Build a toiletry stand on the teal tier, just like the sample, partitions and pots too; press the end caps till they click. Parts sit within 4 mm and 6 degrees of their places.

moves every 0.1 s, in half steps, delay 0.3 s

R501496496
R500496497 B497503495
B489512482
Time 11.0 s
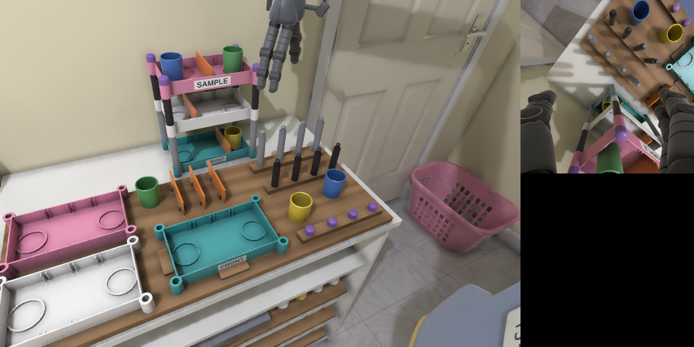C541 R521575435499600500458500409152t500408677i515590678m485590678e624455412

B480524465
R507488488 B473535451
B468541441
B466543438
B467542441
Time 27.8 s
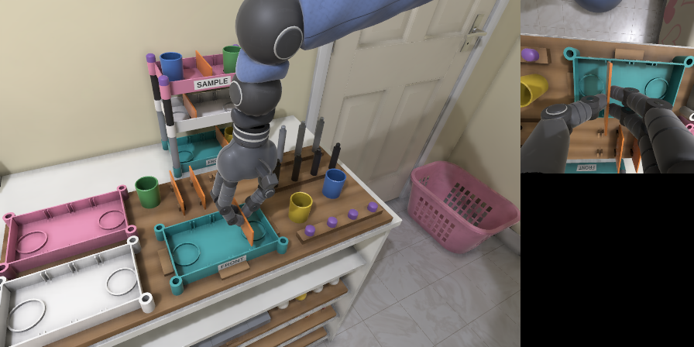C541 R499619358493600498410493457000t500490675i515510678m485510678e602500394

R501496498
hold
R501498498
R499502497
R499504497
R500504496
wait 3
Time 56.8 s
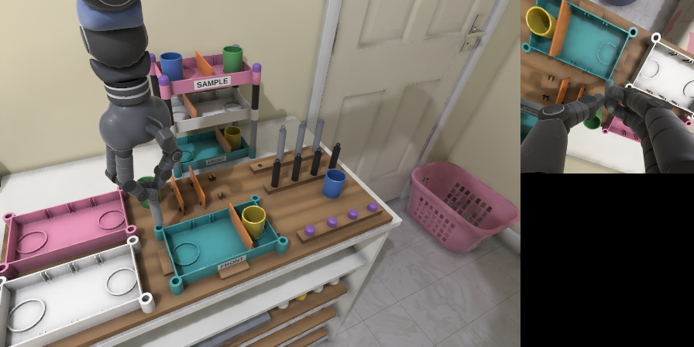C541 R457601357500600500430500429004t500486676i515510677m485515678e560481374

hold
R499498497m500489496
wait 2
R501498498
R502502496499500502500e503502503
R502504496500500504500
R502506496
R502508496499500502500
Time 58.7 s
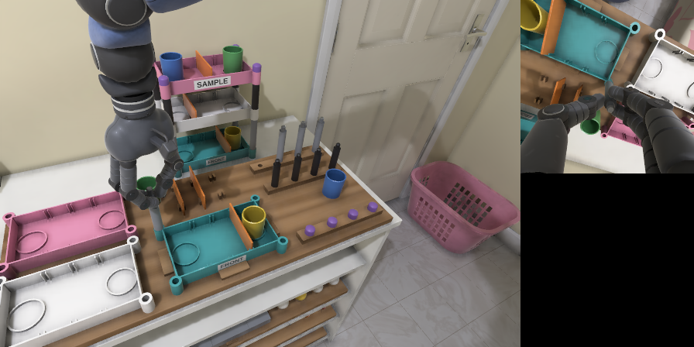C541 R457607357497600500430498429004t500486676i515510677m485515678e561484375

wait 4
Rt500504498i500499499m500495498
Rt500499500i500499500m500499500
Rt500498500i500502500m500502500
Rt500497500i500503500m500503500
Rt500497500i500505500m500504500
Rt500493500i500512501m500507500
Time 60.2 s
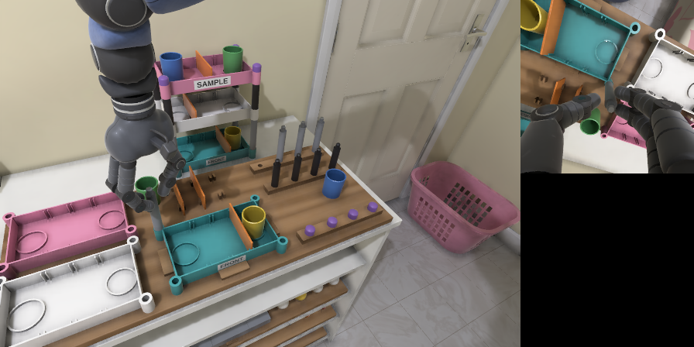C541 R457607357497600500430498429023t500477676i515521678m485524678e561484376

hold
R501484498
R501464498
R500448496
R500446496
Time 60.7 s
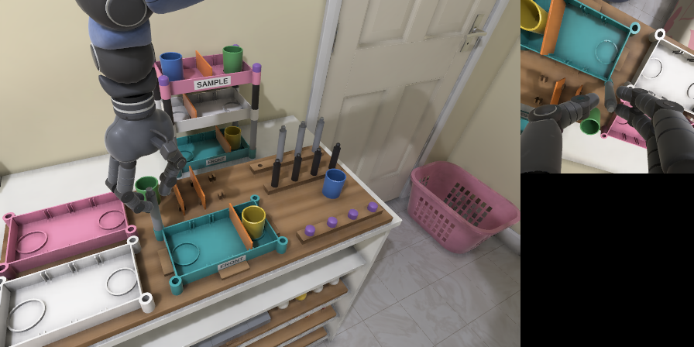C541 R457606357497600500430498429025t500476676i515523678m485523678e561484375

R506456502
R513472512
R525484523e522492505
R539492536501500498500e534494512
R551494545e546502521
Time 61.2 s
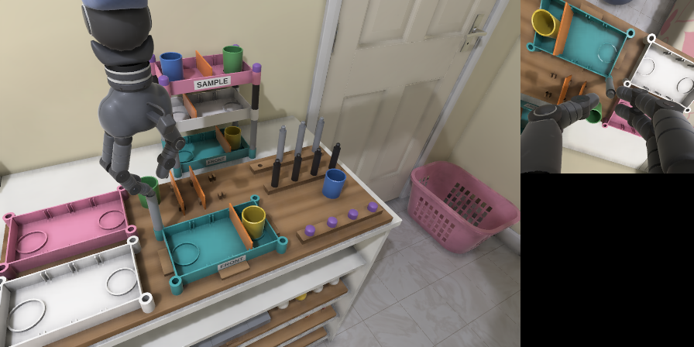C541 R458595357497600500430498429025t500476676i515523678m485523678e564479374

R562496555e558504526
R571498564e567506525
R575498570501500498500e570506524
R576500572e568508524
R576498572e569508522
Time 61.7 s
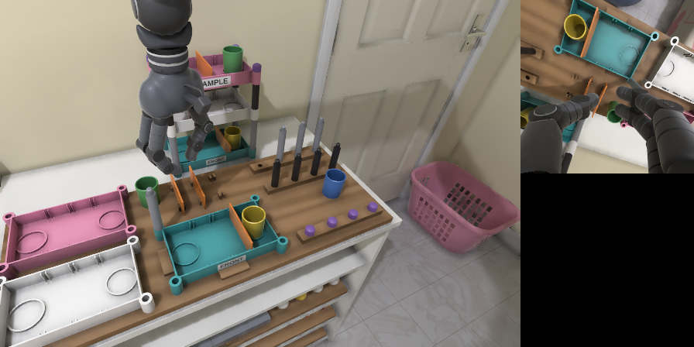C541 R471594370498600500430498429025t500476676i515523678m485523678e576477378

R579500571501500498500e568510519
R577500570e565512516
R576500572501500498500e561514514
R576500572e560514512
R576502572501502498500e558514511
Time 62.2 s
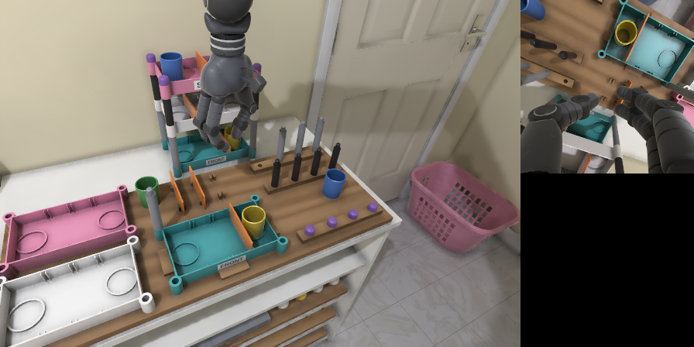C541 R493594391499600500430499429025t500476676i515523678m485523678e597478384

R575502570e555514509
R569500565
R561502557
R550502546
R539502536
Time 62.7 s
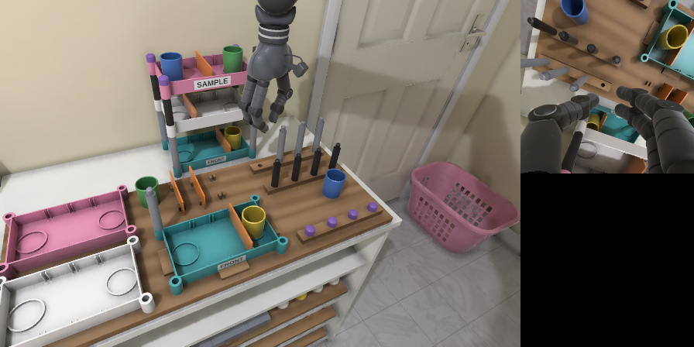C541 R514596412499600499429499429025t500476676i515523678m485523678e616481387

R526508521
R511518509e494508504
R504518502501500498500e488506504
hold
R500500496
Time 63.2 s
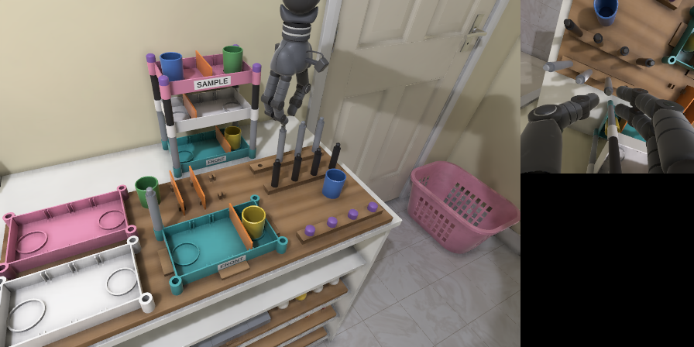C541 R525598423499600500429499429025t500476676i515523678m485523678e626484389

hold
hold
hold
hold
R499494497
hold
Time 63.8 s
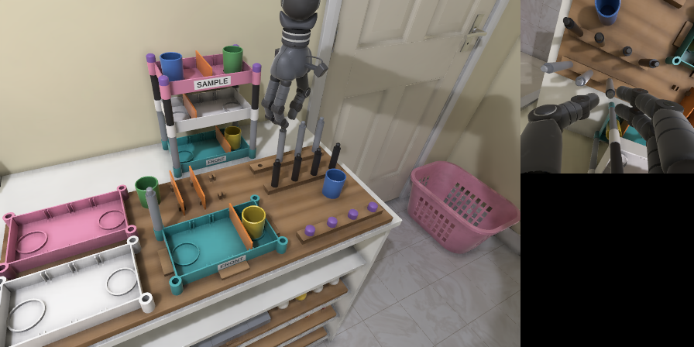C541 R526600423500600500429500429025t500476676i515523678m485523678e625485389

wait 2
R502510496
R502526496
R502534496
R499532497
R500526496
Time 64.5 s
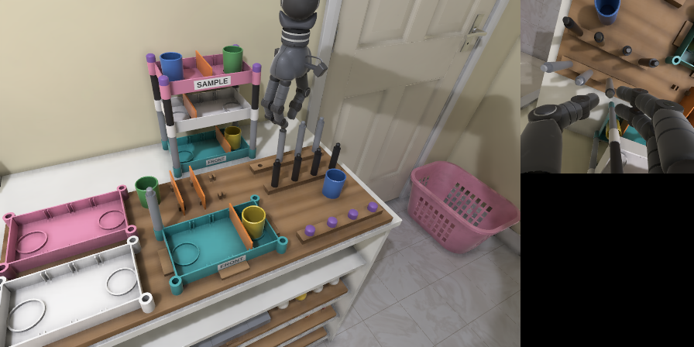C541 R525601423500600500430500429025t500476676i515523678m485523678e625485389

R502520496e498526510
R502508496e501524509
hold
hold
Rt500503500i500496500m500496500
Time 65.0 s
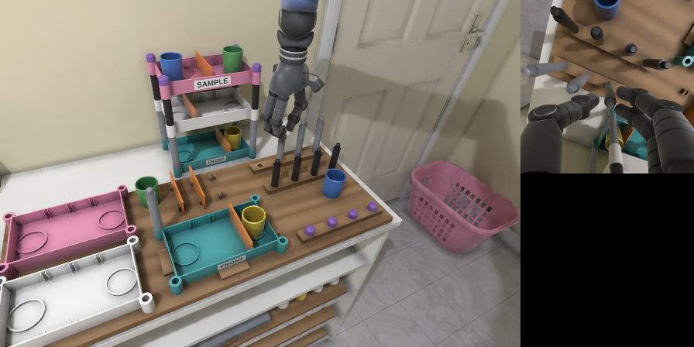C541 R525609423500600500429500429025t500476676i515523678m485523678e624490391

Rt500507500i500494500m500493500
Rt500506498i500495498m500495498
Rt500501500i500497500m500498500
Rt500503501i500496501m500496501
Rt500502501i500498501m500498501
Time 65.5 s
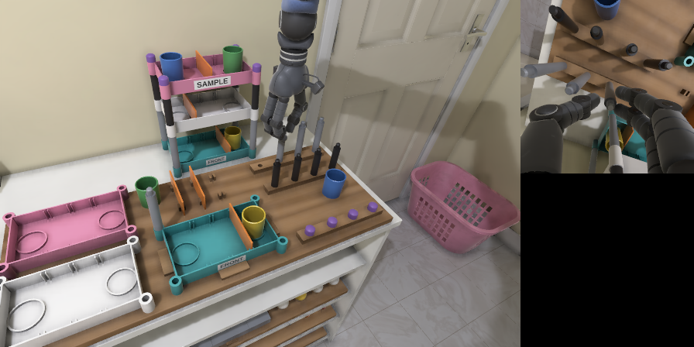C541 R525610423500600500429500429019t500479676i515520678m485520678e625491392

Rt500503501i500496500m500496500
Rt500507498i500494498m500494498
Rt500516492i500486494m500486494
Rt500524487i500481491m500481491
R499494497t500519490i500486494m500484493
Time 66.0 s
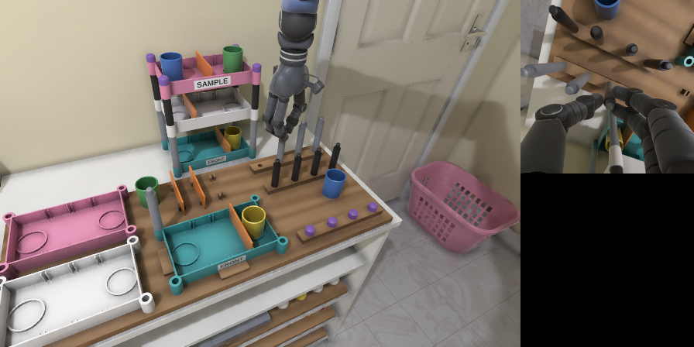C541 R525610423500600500429500429010t500483677i515516678m485516678e625491392

R501476498i500487495m500483493
R501456498t500519491i500487495
R500448496m500482493
R496452494
R485462483e483482493
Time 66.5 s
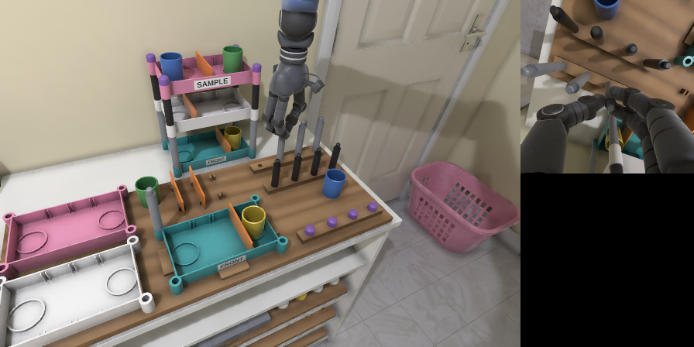C541 R525609423500600500429500429004t500486675i515511676m485514677e625491391

R471472471e473482493
R457478457501504498500t500517492i500488495m500484493e463486496
R447484446500506500500e455492499
R435486437500508500500t500516493i500489496e447494498
R429488430500508500500e439496497
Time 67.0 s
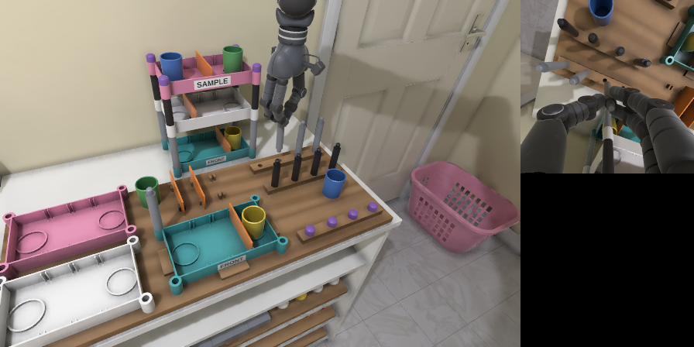C541 R522598419500600500429500429003t500487675i515511677m485514678e624485389

R425490424500510500500m500485494e435496495
R427492420500510500500t500516493i500490496e436496493
R430494417499510502500e437496491
R433492414499512502500t500514493i500491496m500486494
R440492409500512500500t500514494
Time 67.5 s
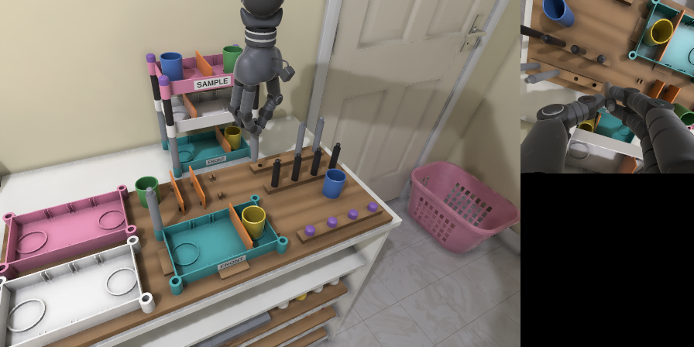C541 R504595402501600500424501435004t500486675i515511677m485514678e608482387

R446494404500512500500t500513494i500492497m500487495
R451492402499512502500e449498488
R458492401499512502500e452494485
R466492399499510502500e454496486
R472494395499510502500e455500488
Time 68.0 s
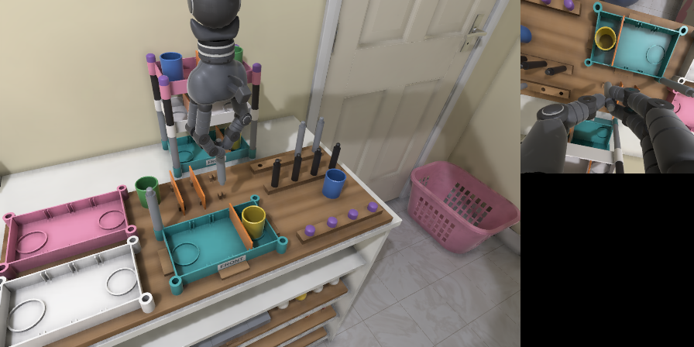C541 R486594379501600501417501444004t500486675i515511677m485514678e591480384

R476494395498510499500e454500486
R478494396498510499500e453500483
R480496401499508502500i500493497e455502484
R484500413499506502500e459502485
R486504427
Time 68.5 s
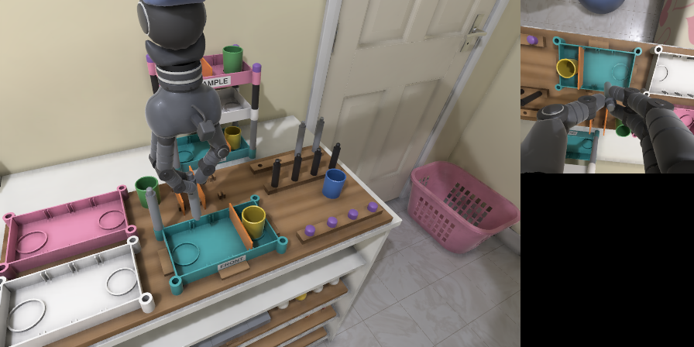C541 R478593354500600501412500452004t500486675i515511677m485514678e577477379

R489508442498502499500
R493516460
R496524477
R498528488
R500530496
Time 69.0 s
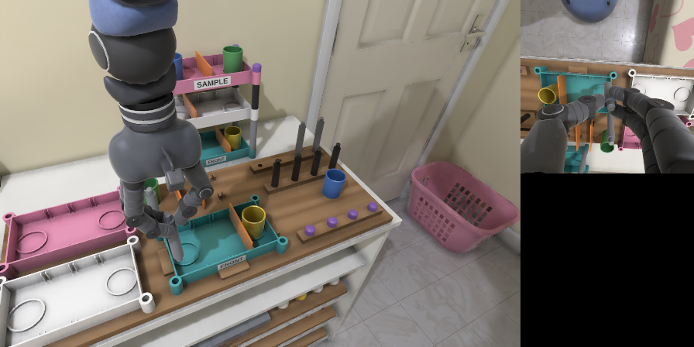C541 R472594329500600501410500457004t500486675i515511677m485514678e566477374

R501518498
R501504498
hold
hold
R501498498498500504500
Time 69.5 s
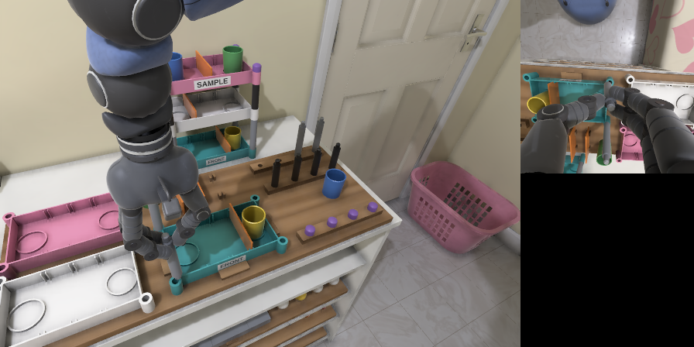C541 R472601326500600500409500458004t500486675i515511677m485514678e562482375

R500500496497500507500
R500502496497500507500
R500506496
R500508496e499506502
R499508497e497504501
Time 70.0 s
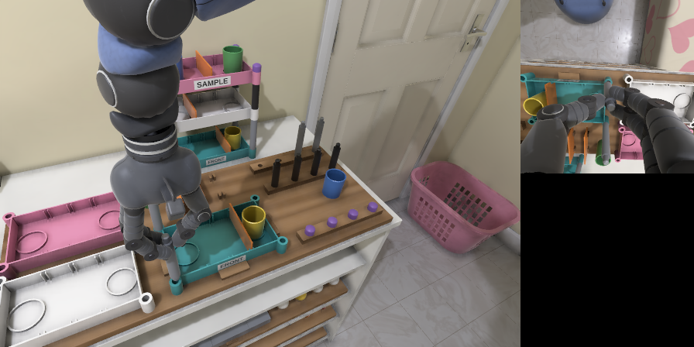C541 R472601326498600499409497458004t500486675i515511677m485514678e564483377

R501508498
R501508498
R501510498
R499508497
R499506497
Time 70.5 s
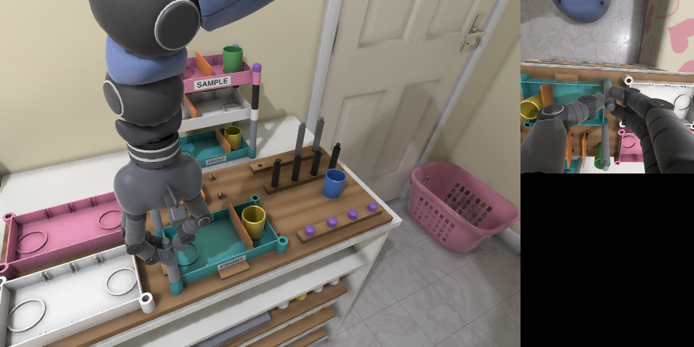C541 R472604326496600498410496458004t500486675i515511677m485514678e565484378

hold
R502500496
hold
Ri500492497m500486494
R499498497
hold
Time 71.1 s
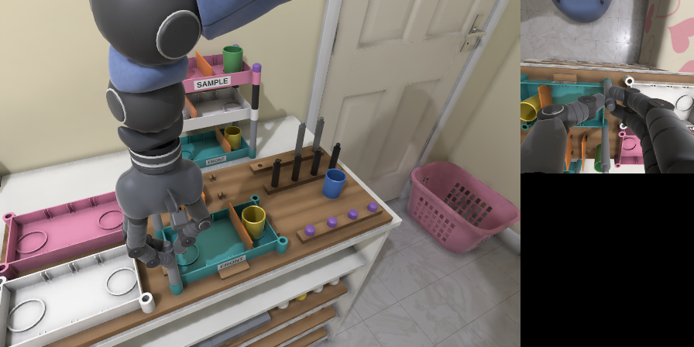C541 R472606326496600498410495458004t500486675i515511677m485514678e564486378

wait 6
Rt500509496i500495498m500490496
Rt500503499i500498500m500497499
Rt500499500i500501500m500501500
R501500498t500498500i500502500m500502500
Rt500497500i500504500m500503500
Rt500496500i500506500m500505500
Rt500492501i500511501m500508500
Ri500510501
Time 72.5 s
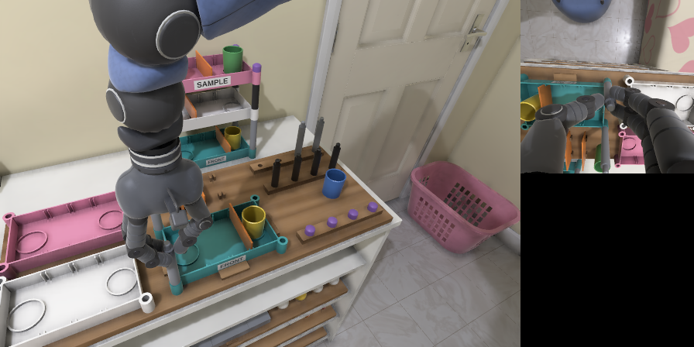C541 R472606326496600498410496458008t500484676i515512677m485516678e564486378

Ri500506501m500504501
Ri500502500m500501500
hold
hold
R502492496
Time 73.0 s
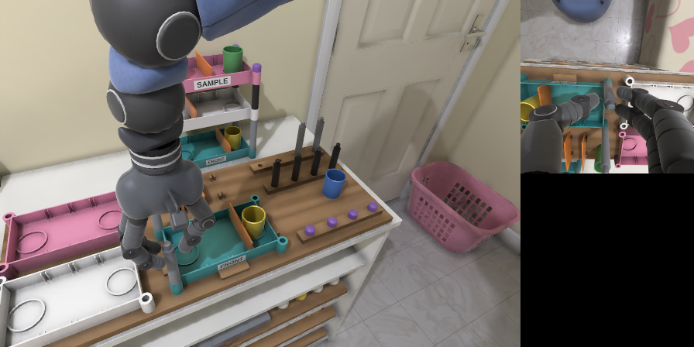C541 R472607326496600498410496458025t500476676i515523678m485523678e564486378

R502474496
R499456497
R499450497
R503454499
R508464507e518482499
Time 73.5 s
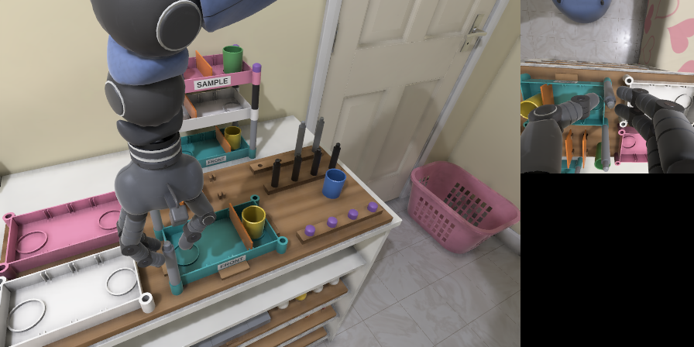C541 R472603326496600498410495458025t500476677i515523678m485523678e565485378

R515478517e524488504
R525488530e534498512
R534492544e546504519
R543494559501500498500e557506523
R553498567e567510525
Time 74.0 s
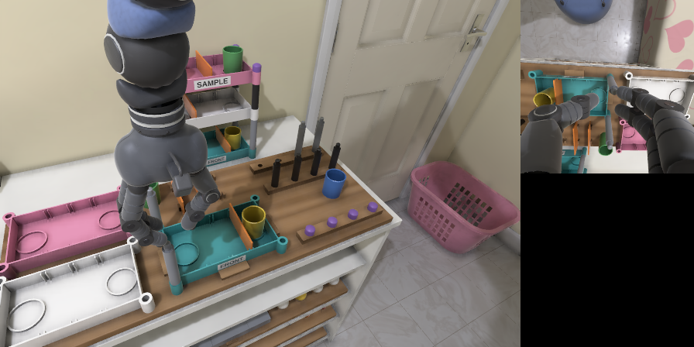C541 R473594328496600498410495458025t500476677i515523678m485523678e570479377

R558498574e576512527
R561498579501500498500e578512526
R562498581e578510521
R561498579
R561498579503500499500
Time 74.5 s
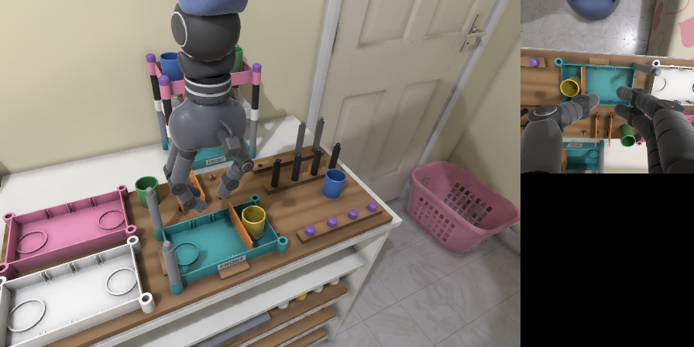C541 R486593345496600498410496457025t500476677i515523678m485523678e588480383

R562498581503500497500e570514514
R562500581e567512510
R561498579e566514508
R562500580e565514505
R562498581503500497500e560518505
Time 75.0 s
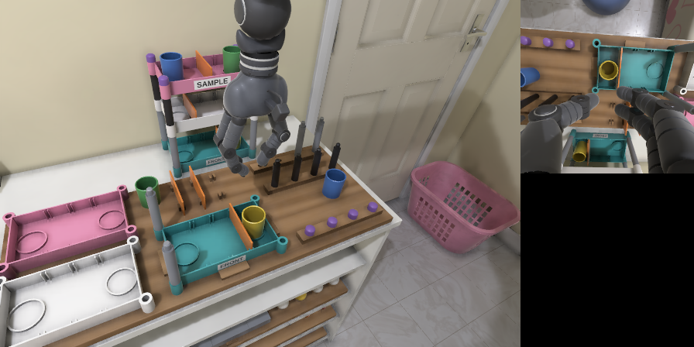C541 R505594371497600498410497457025t500476677i515523678m485523678e610483388

R560498581e556520506
R561500579e553516502
R560498581
R561498579
R562500580502500496500
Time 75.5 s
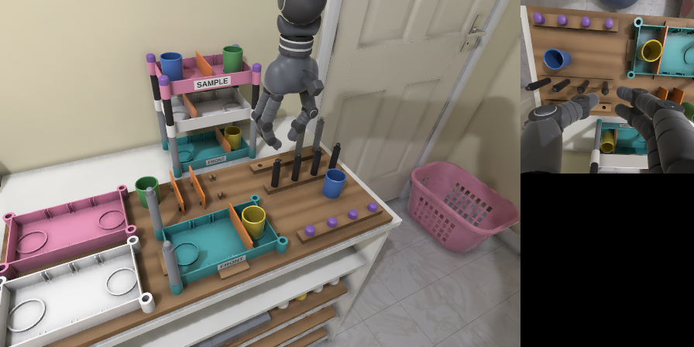C541 R521594392498600499410498457025t500476677i515523678m485523678e628487390

R562500581e535514499
R557500577e531510498
R554500574e530514500
R549498565e523514501
R543500554e517512501
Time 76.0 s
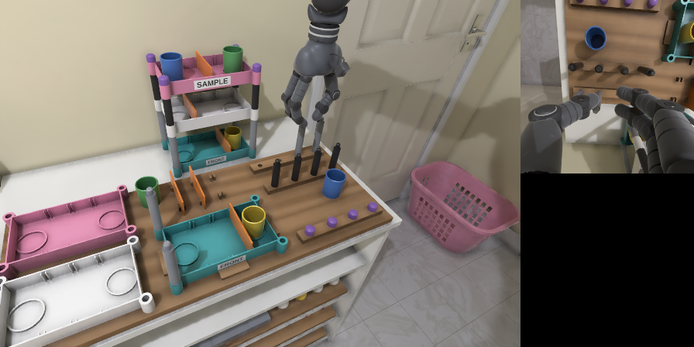C541 R538595415499600499410499457025t500476677i515523678m485523678e642492390

R533502541
R522504531
R513514516503500499500
R506520502
R501512498
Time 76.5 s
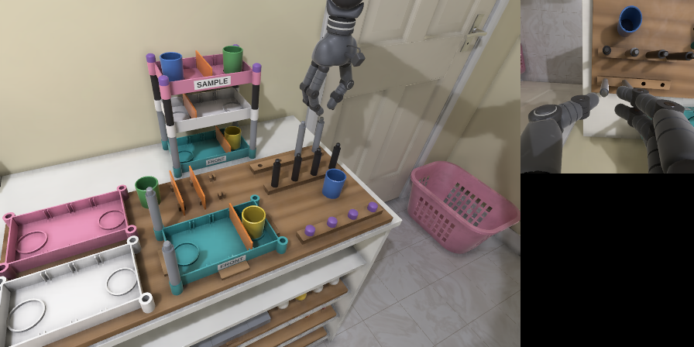C541 R552597434500600499410499457025t500476677i515523678m485523678e649495389

hold
hold
R500498496
R500512496
R502526496
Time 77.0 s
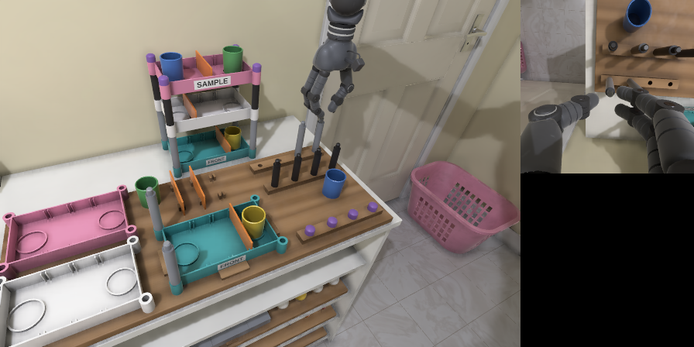C541 R553600436500600500410500457025t500476677i515523678m485523678e649497390

R502532496
R502532496e498514506
R502528496e496510505
R500520496
R500508496
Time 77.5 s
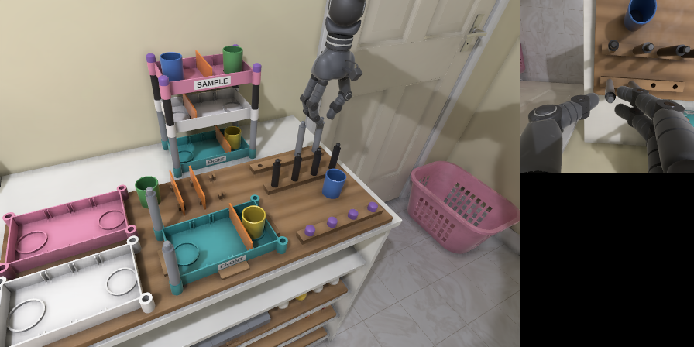C541 R553606435500600500410500457025t500476677i515523678m485523678e649499391

hold
hold
hold
hold
Rt500505500i500492500m500492500
Ri500490500m500490500
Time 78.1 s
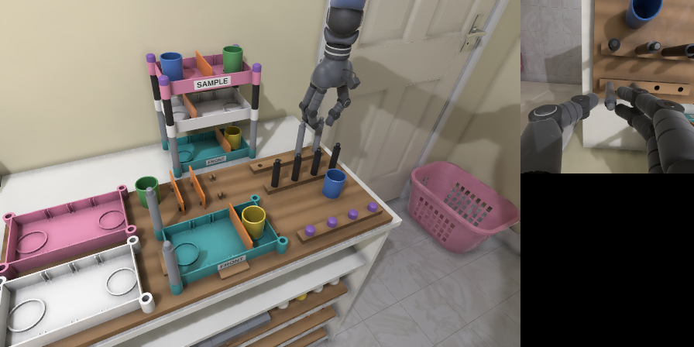C541 R553611435500600500410500457025t500476677i515523678m485523678e649501391

Rt500505500i500494500m500495500
Rt500505500i500495500m500495500
Rt500505500
Rt500503499i500498499m500498499
Rt500512495i500491496m500490496
Rt500520490i500484493m500483493
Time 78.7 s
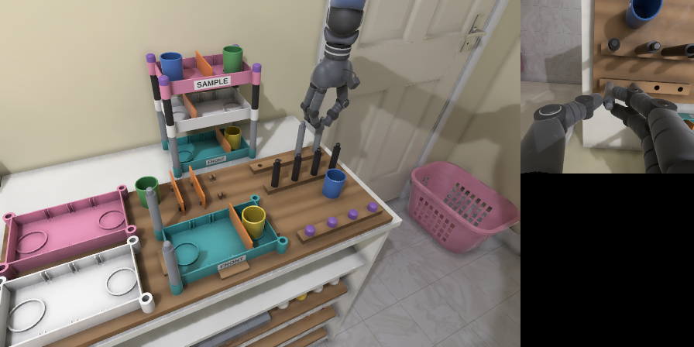C541 R553611435500600500410500457011t500482677i515515678m485515678e649501391

R501486498t500520490i500484493m500483493
R501464498t500520490i500485494m500483493
R500442496t500519491
R500426496
R499420497m500485493e496468490
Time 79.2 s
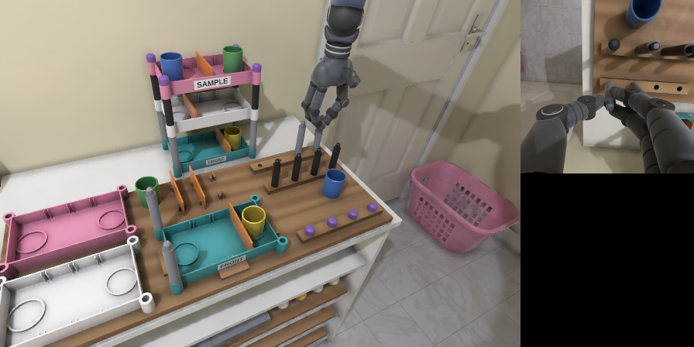C541 R553609435500600500410500457004t500485675i515512677m485513677e649500391

R498424495e492462488
R494430489e485448483
R486438481m500485494e483452484
R476446469t500518492e480466490
R466454456e477470493
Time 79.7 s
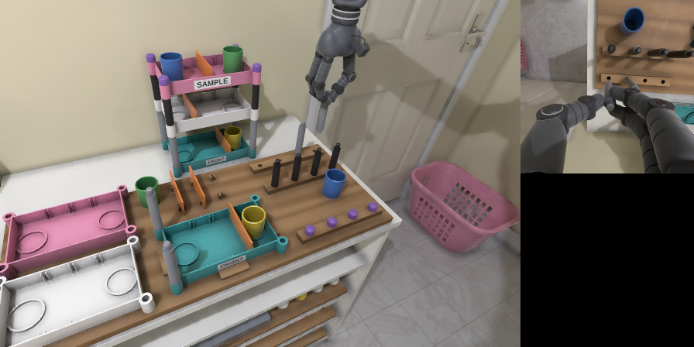C541 R553592435500600500410500457004t500486675i515512677m485512677e650493388

R456460443e469454485
R446466430e463454485
R439472421t500517492i500487495m500486494e460470492
R435478417e458480498
R435486415e455484499
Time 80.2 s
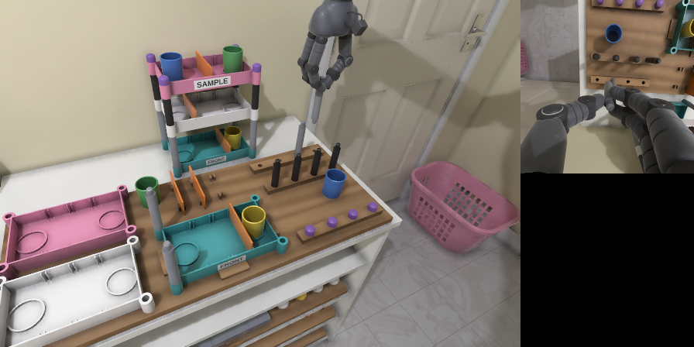C541 R544577424500600501410500457004t500486675i515512677m485512677e645480384

R432492412t500516493e451486499
R432496412i500488495m500487495e448490500
R433500414e446492500
R439510423e447498502
R447518433e453504504
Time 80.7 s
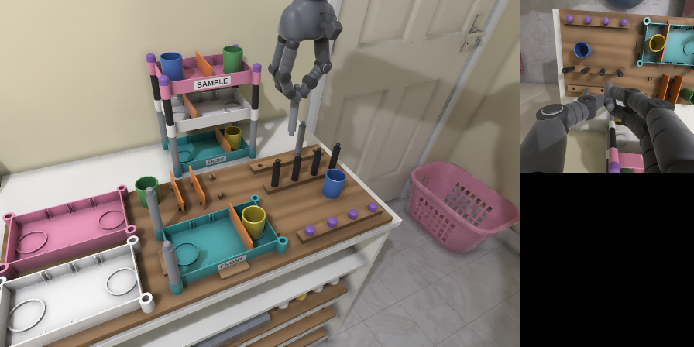C541 R527574403500600501410501457004t500486675i515512677m485512677e632472382

R458526444499500502500
R470534457t500515493i500489495m500488495
R479544472
R489556485
R497562492e489532517
